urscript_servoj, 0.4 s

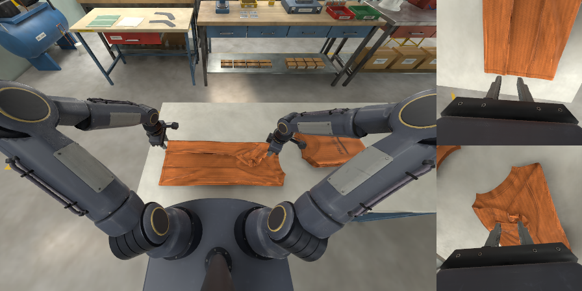R joints 25 28 21 117 -48 40 -32, 411 -260 939, 7 1 -100, -89 46 -6, 36. L joints 18 29 14 110 -41 41 -66, 445 267 952, 9 0 -100, -100 0 -9, 34. Torso joints 580. Base. Head 0 58. Camera 42 0 1579, 53 0 -85, 0 -100 0
servoj([0.4422, 0.4927, 0.3716, 2.0419, -0.8386, 0.6978, -0.5549]) # right
rq_move(173) # right
servoj([0.3154, 0.5016, 0.2393, 1.9279, -0.7235, 0.7206, -1.1463]) # left
rq_move(176) # left
set_torso([0.580])
set_base([0.000, 0.000, 0.0000])
set_head([0.0011, 1.0115])

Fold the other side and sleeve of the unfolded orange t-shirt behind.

servoj([0.4127, 0.5425, 0.4135, 2.0422, -0.8869, 0.7302, -0.7217]) # right
rq_move(171) # right
set_head([-0.0008, 1.0111])
